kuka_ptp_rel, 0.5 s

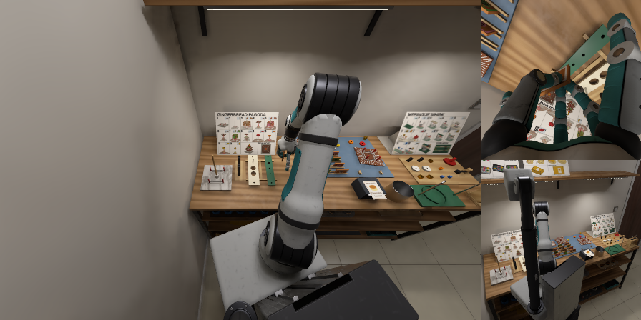R joints 34 30 109 0 37 -89, 494 -290 1038, 6 -3 -100, 57 82 0, 3, tips 0 -10 146, 94 -30 143, 6 8 146, -6 7 147, -93 -31 144. Torso joints 821. Base. Camera 13 159 1761, 58 -22 -78, -35 -94 0

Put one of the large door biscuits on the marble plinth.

PTP_REL {A1 -10.21, A2 -9.47, A3 17.81, A4 5.95, A5 -9.52, A6 -29.32}
GRIP(0.0)
SET_index({index_x -3.4, index_y 1.1, index_z 1.7})
